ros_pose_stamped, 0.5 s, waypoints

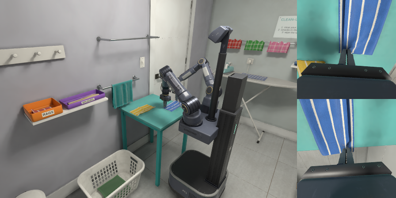R 486 -263 28, -1 0 -100, 100 2 -1, 2. L 480 -39 29, 0 -1 -100, -100 -1 0, 3. Base. Camera -467 1231 796, 62 -67 -40, -73 -68 1
right_pose: {position: {x: 0.4855, y: -0.2635, z: 0.0281}, orientation: {x: -0.701, y: -0.713, z: 0.001, w: 0.003}}
right_gripper: {position: 0.0020}
left_pose: {position: {x: 0.4797, y: -0.0390, z: 0.0288}, orientation: {x: 0.711, y: -0.703, z: 0.001, w: 0.003}}
left_gripper: {position: 0.0034}
base: {forward: 0.0000, left: 0.0000, turn_left: 0.000}

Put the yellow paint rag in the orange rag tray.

right_pose: {position: {x: 0.4862, y: -0.2654, z: 0.0272}, orientation: {x: -0.702, y: -0.712, z: 0.002, w: 0.002}}
right_gripper: {position: 0.0161}
left_pose: {position: {x: 0.4805, y: -0.0378, z: 0.0280}, orientation: {x: 0.712, y: -0.703, z: -0.002, w: 0.000}}
left_gripper: {position: 0.0157}
base: {forward: 0.0000, left: 0.0009, turn_left: 0.001}
